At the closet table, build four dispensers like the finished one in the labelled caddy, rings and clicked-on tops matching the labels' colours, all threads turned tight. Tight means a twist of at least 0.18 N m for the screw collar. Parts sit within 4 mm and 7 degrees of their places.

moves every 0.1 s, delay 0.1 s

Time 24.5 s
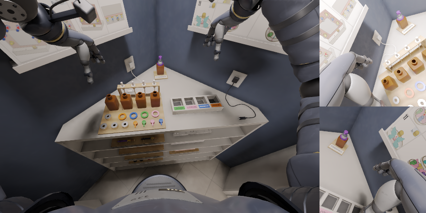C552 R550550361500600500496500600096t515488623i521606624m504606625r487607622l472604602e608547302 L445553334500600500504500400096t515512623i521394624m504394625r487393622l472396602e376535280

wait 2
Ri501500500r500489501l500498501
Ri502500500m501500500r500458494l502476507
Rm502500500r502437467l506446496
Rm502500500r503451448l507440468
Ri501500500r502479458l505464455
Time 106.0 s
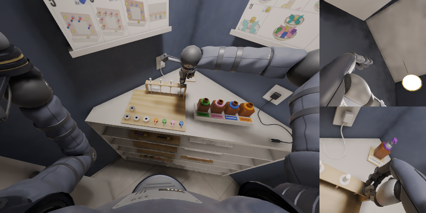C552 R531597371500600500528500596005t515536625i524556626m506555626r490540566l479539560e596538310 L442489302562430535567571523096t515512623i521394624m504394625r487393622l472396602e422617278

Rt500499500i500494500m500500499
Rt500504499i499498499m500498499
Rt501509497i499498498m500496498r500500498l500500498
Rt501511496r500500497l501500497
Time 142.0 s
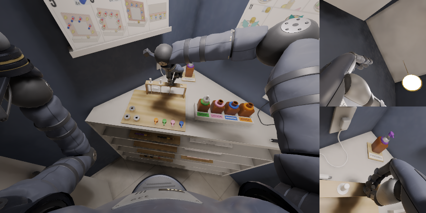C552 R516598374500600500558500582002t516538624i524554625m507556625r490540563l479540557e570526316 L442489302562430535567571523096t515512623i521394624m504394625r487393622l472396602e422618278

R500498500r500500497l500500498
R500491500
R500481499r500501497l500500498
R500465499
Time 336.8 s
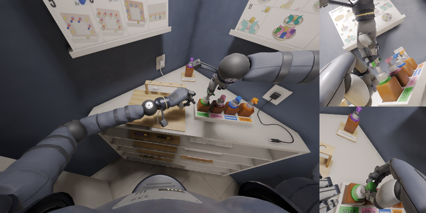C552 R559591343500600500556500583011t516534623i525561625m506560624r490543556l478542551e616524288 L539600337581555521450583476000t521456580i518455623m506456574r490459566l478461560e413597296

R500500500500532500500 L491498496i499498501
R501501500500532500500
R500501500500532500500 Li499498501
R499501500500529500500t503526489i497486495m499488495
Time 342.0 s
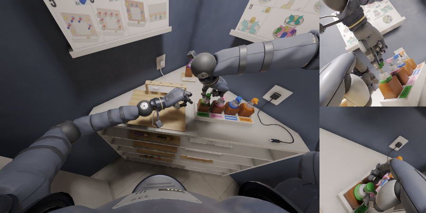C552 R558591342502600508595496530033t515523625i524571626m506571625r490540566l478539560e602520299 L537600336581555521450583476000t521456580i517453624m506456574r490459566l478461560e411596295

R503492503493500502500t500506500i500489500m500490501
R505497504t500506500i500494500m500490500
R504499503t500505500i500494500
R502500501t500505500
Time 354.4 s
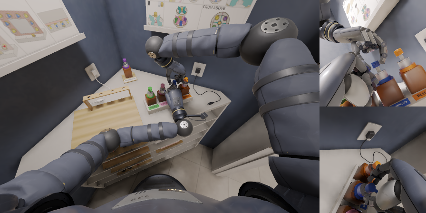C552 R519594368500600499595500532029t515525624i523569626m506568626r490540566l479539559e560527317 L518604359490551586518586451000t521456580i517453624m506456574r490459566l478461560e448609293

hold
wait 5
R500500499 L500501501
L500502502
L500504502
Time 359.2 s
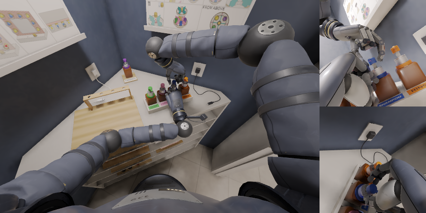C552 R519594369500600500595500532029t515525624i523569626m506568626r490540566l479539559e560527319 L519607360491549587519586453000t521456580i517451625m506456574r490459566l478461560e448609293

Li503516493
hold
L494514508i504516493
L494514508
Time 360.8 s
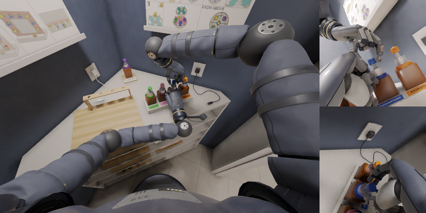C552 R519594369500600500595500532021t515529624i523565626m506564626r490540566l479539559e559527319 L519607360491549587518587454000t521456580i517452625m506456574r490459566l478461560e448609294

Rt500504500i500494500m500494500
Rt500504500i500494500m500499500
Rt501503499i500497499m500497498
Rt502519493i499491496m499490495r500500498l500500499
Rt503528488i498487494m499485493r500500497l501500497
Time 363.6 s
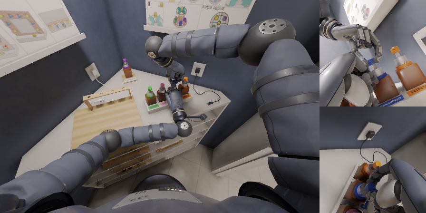C552 R519594369500600499595500532013t515532624i523561625m509561626r490543556l478542551e559527318 L519607360491549587518587454000t521456580i517453624m506456574r490459566l478461560e448609293

Li503514494
R499494503
hold
R499503503
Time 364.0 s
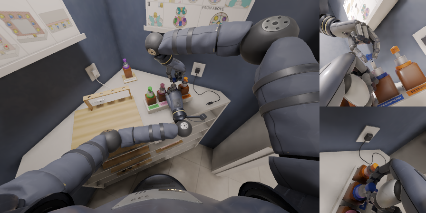C552 R519591369500600500595500532013t514533624i523560625m509561625r490543556l478542551e559526319 L519607360491549587518587454000t521456580i517453624m506456574r490459566l478461560e448609294

hold
hold
hold
R499503503500494498500 Li503513494
R499504502501489497500
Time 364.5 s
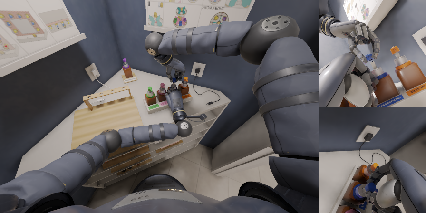C552 R519591369500600500595500532013t514533624i523560625m509561625r490543556l478542551e560525318 L519607360491549587518587454000t521456580i517453624m506456574r490459566l478461560e448609294

R499505502501492497500 Li502512495
R499506503500497499500
R499507503
R500507504 Li499512494
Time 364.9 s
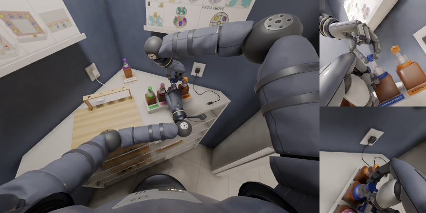C552 R519592369503600502591496542013t514533624i523560625m509561625r490543556l478542551e561525318 L519607360490549587519587454000t521456580i522453624m506456574r490459566l478461560e448609294

R501507504 Li497510495
R501508503
R500508503 L497514507
Li493507496
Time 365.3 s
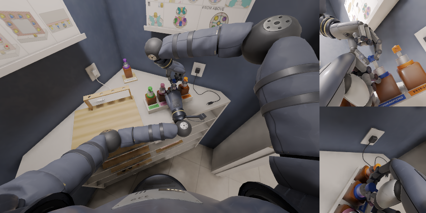C552 R519593369503600502591496541012t514533624i523560625m509560625r490543556l478542551e561526319 L519607361491549587519587454000t521456580i525455624m506456574r490459566l478461560e448609294

Rt506536482m496483492 Li494508496
Li494507496
hold
Li501511495
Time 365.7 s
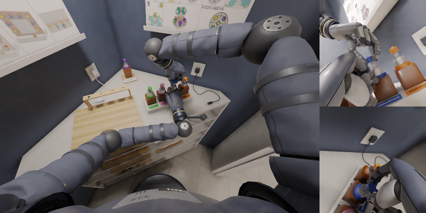C552 R519594369503600502591497542012t514533624i522560625m507560625r490543556l478542551e560526319 L519607360491549587518587453000t521456580i517449625m506456574r490459566l478461560e448609293

R498502503 L492513507i501512495
L494509506e497498502
R499503503 L495505504i502513495e498495504
R499504503 L496501501e499496504
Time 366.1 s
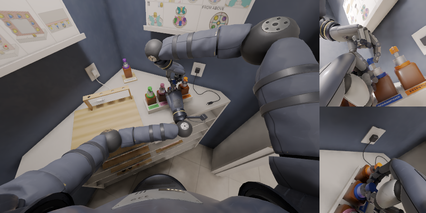C552 R519594369503600502591497542012t514533624i522560625m507560625r490543556l478542551e560526318 L519607360491549587518586453000t521456580i517450625m506456574r490459566l478461560e448608294

R499505502 L498498497i502513494
R499506502 L500495495
R499507502 L501492495i498500500
R499509501 L500492492i498492504
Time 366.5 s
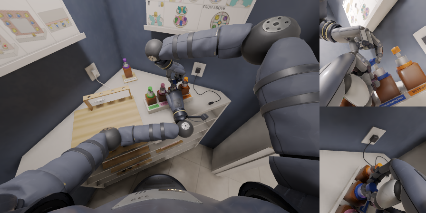C552 R519594369503600502591496541012t513533623i522560625m507560625r490543556l478542551e561526318 L519605358489551586518586452000t521456580i520463619m506456574r490459566l478461560e449607294

R499510501 L499493489i497491504
R499511501 L499495487i498494503
R499512501 L499497489i499497501
R499513502 L499499494
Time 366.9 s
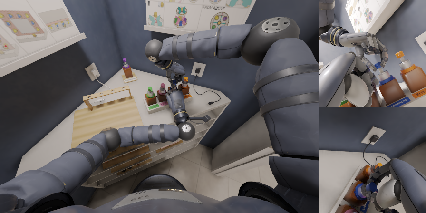C552 R519595369503600502591496541012t513533623i522560625m507560625r490543556l478542551e561526318 L519602353490550586518586452000t521456580i517452624m506456574r490459566l478461560e448608294

R499514502 Li500499500
hold
L499502503i500498501
hold
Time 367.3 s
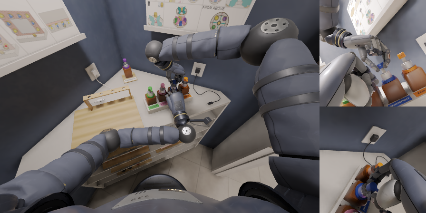C552 R519595369503600502591496541011t512533623i522560625m507559624r490543556l478542551e560527318 L519601351489550586518586452000t521456580i518454624m506456574r490459566l478461560e448609294

hold
hold
hold
L500502503
L500502505
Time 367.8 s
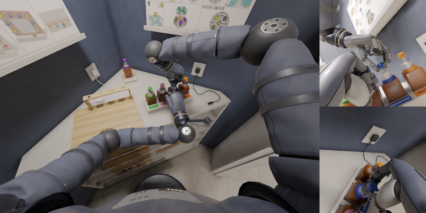C552 R519595369503600502591496541011t512533623i522560625m507559624r490543556l478542551e560527318 L519601351489550586518586452000t521456580i518452624m506456574r490459566l478461560e448609294

hold
L500502503
hold
hold
R499507502t506527489i499486495m498487494
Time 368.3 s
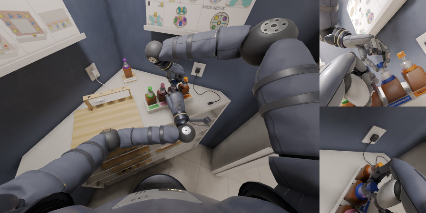C552 R519595369503600502591496541011t512534623i522560625m507559624r490543556l478542551e560527318 L519602352489550586518586452000t521456580i518452624m506456574r490459566l478461560e448609294

R499504502t502510497i500495498m499495498 L500501503
R499504502t500499500i500501500m501501500
R499503501t500498500i499502500m501502500
Rt501497500i499503500m501503500
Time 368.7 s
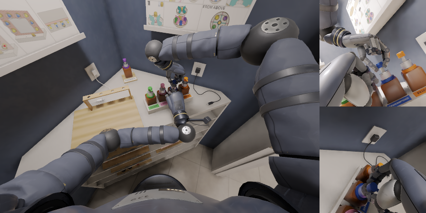C552 R519595369503600501591496541016t511531623i523562625m507562625r490543556l478542551e560526318 L519602352489551586518586452000t521456580i518452624m506456574r490459566l478461560e448608293

R499501500t501497500i499504500m500504500
R499494500t502492500i500508500m500509500r500498504l500498504
R500488500t502493501i501507500r500499503l500499503
R501484500499500502500t502496501m500504500r500498506l501498505
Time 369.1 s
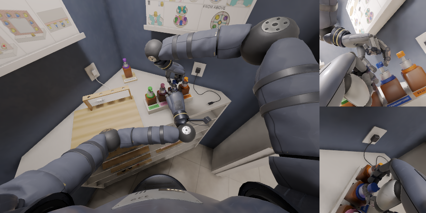C552 R519593368503600501591497542031t513524624i522569625m507570625r490542559l478541554e560525317 L519602352489551586518586452000t521456580i518452624m506456574r490459566l478461560e448608293

R501484500499500504500t502499501i501501500r500499504l500500503
R501490500499500503500i501500500r500500504l500500503
R500497500r500500502l500500502
Rm499500501r500500502
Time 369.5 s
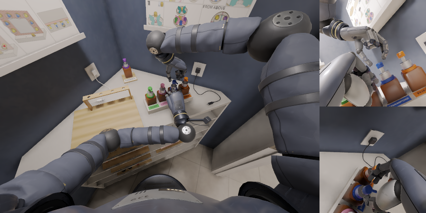C552 R519589369499600500591501542033t515523625i524571625m507571625r490541563l478540557e562524316 L519602352489551586518586452000t521456580i518452624m506456574r490459566l478461560e448608293

R499500500r500500502l501500501
Rr500500502l501500501
Rr500499501
R501500499r500499501l500499501
R501499498
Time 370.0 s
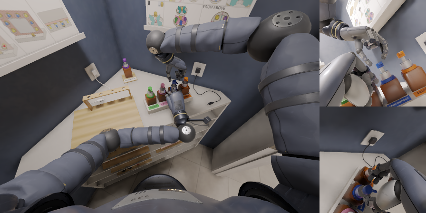C552 R519589368500600500591500542033t515523625i524571625m506571626r490540566l479540559e562524316 L519602352489551586518586452000t521456580i518452624m506456574r490459566l478461560e448608293

R501498497
hold
hold
hold
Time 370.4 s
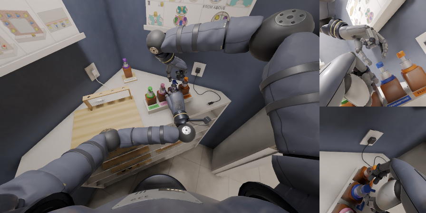C552 R519588368500600500591500542033t515523625i524571625m506571626r490540566l478539559e563523316 L519602352489551586518586452000t521456580i518452624m506456574r490459566l478461560e448609293

R503500501500495500500t500506500i500494500m500494500
R505500503500491500500i500496500
R504499502t500505500i500495500m500494500
R502500500500498499500t500505500i500495500m500494500
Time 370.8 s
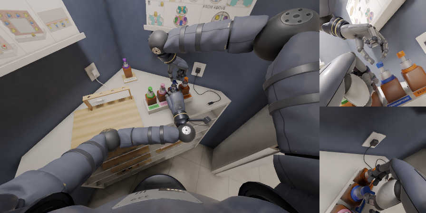C552 R520588368500600500587500549022t515528625i524566625m506565626r490540566l478539559e566523316 L519602352489551586518586452000t521456580i518452624m506456574r490459566l478461560e448609293

Rt500504500m500494500
R499500500t500505500i500495500m500494500
Rt500505500i500495500m500494499
Rt500505500i500495500m500494499
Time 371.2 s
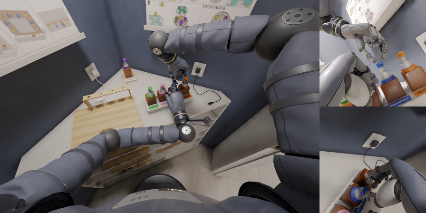C552 R521588368501600500587500549009t515534625i524560625m506557626r490540566l478539559e566522316 L519602352489551586518586452000t521456580i518452624m506456574r490459566l478461560e448608293

Rt500505500i500495500m500494500
Rt500505500i500495500
Rt500505500i500495500m500497500
Rt500503499i500498499m500498499
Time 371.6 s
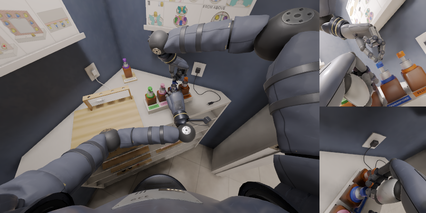C552 R521588368500600500587500549000t515540625i524553626m506551626r490540566l478539559e566522316 L519602352489551586518586452000t521456580i518452624m506456574r490459566l478461560e448608293

Rt501508497i499496498m500496498r500500499l500500499
Rt501513495i498494498m500494497r500500497l501500497
R500503500
R500505500t500503499i500499500m500498499r500500497l501501497
R500506500r500500497l500500498
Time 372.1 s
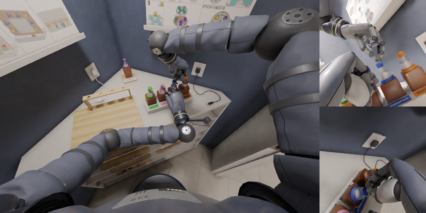C552 R521589368500600500587500549000t515543624i523551625m507550625r490540563l479539557e566523316 L519602352489551586518586452000t521456580i518452624m506456574r490459566l478461560e448609293

R500504500r500500497l500501498
R500505500t501508497i499496498m499496498r500501498
Rt501513495i498493497m499493496r500501498l500501499
R500505500500505500500t501514495r500501498l500501498
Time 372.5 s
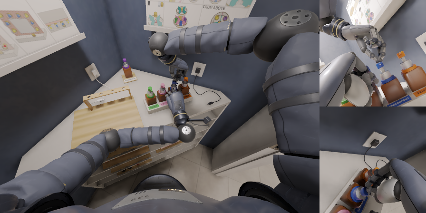C552 R520589369500600500587500549000t515544623i524552625m506550625r490540560l479540554e566523316 L519602352489551586518586452000t521456580i518452624m506456574r490459566l478461560e448609293

R500504500500509500500r500501498
R501504500500511500500r499501498l500501498
R501504500499512500500r499501498
R501504500499513500500
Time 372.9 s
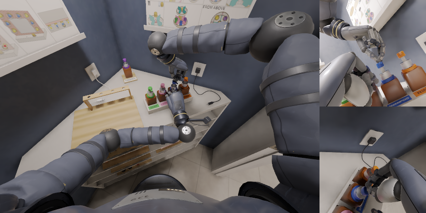C552 R520589369500600501593500538000t515545623i523552625m506550625r490542558l478542552e563524317 L519602352489551586518586452000t521456580i518452624m506456574r490459566l478461560e448609293

R501504500500512500500r500501499l500500499
Rr500501499
hold
R501504500
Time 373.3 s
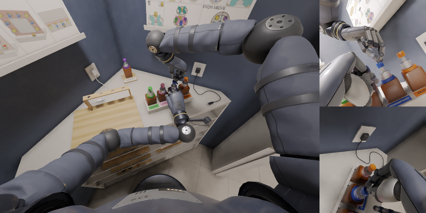C552 R521589368500600501597500526000t515545623i523552625m506550625r490543556l478542551e561525317 L519602352489551586518586452000t521456580i518452624m506456574r490459566l478461560e448609293

hold
Rt501511495
R501501500t501510496m499494497
R501498500i499494498
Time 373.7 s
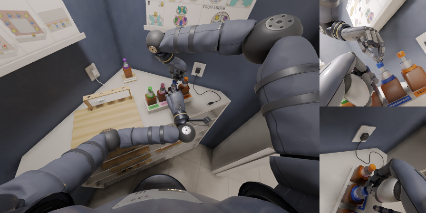C552 R521589368500600501597500526000t516545623i523552625m506550625r490543556l478542551e561525317 L519602352489551586518586452000t521456580i518452624m506456574r490459566l478461560e448609293

R500497501499496500500t500503498i499500499m500500499r500499502l500499501
R499497500500491500500t500490501i500510501m501512501r500497504l501499503
R499498499500489500500t500481501i501517501m501519501r500498508l501497506
R499499499500489500500t499481502i500515501r500499507l501498507
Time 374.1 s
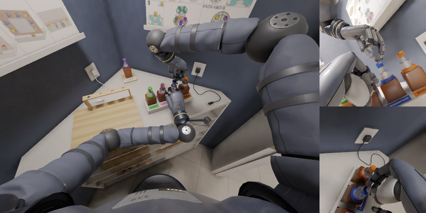C552 R520589368500600500593500536010t516536624i524561626m506560625r490540561l479540554e563524316 L519602352489551586518586452000t521456580i518452624m506456574r490459566l478461560e448608293

R499499500500489500500m500509500
R498499501500489500500t500496500r500500502
R498499500500489500500r500500501
R498500499500489500500i500500499
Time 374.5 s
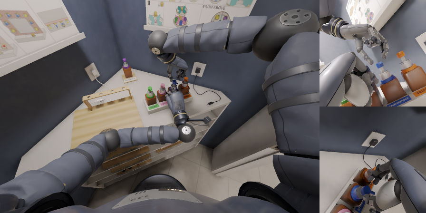C552 R520588368500600500586500550029t515525625i523569626m506569625r490540566l479539559e566523316 L519602352489551586518586452000t521456580i518452624m506456574r490459566l478461560e448608293

R499500500500489500500
R499501500500489500500
R500504500500493500500
R500508500
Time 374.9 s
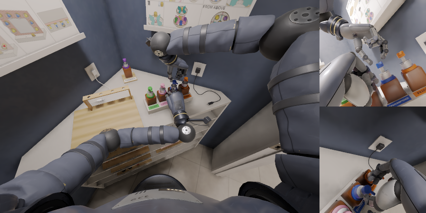C552 R519589368500600500578500562029t515525624i523569625m506569625r490540566l479539559e569522315 L519602352489551586518586452000t521456580i518452624m506456574r490459566l478461560e448608293

R500510500
R499509500e498501501
R500506500
hold
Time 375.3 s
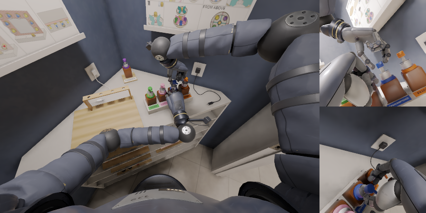C552 R519593368500600500578500562029t515525624i523569625m506569625r490540566l479539559e568523315 L519602352489551586518586452000t521456580i518452624m506456574r490459566l478461560e448609293

R500501499
Rt500504500i500497500m500496500
Rt500505500i500496500m500495500
Rt500505500m500495500
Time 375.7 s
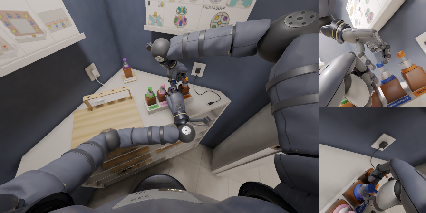C552 R519593368500600500578500562024t515528624i523567625m506566625r490540566l479539559e568524316 L519602352489551586518586452000t521456580i518452624m506456574r490459566l478461560e448609293

Rt500504500i500496500m500495500
Rt500504500i500496500m500495500
Rt499500500i500496500m500495500
Rt500499500i500496501m500500499
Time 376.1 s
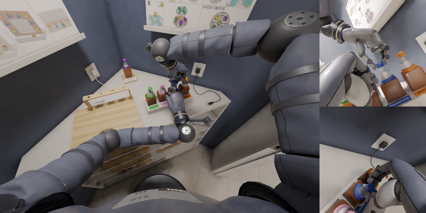C552 R519593368500600500578500562017t515530625i523562625m506562626r490540566l479539559e568524316 L519602352489551586518586452000t521456580i518452624m506456574r490459566l478461560e448609293

Ri500496500m500501499
Ri500494500
Rt500506499i500498499m500497500
Rt501510497i500498498m500496499r500501498l500501498
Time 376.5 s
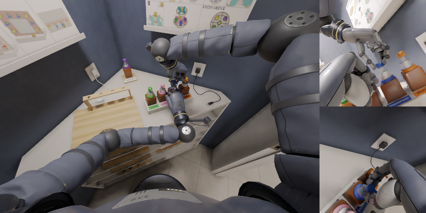C552 R519593368500600500578500562017t515529625i524559626m506562625r490540566l479539559e568524316 L519602352489551586518586452000t521456580i518452624m506456574r490459566l478461560e448609293

Rr500500497l501500497
Rt501509498i499496499m500496499r500500497l501500497
Ri499495499r500500497l501501498
Rr500500497l500500498
